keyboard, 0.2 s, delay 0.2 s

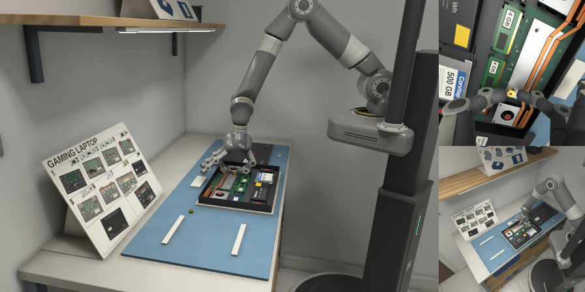R 71 549 1301, -7 100 1, -99 -7 -7, 17, tips 0 -21 158, 30 125 157, 0 19 160, -30 125 157. Base. Camera 593, 1 32 95, 100 -2 0

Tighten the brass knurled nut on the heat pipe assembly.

> d1 q24
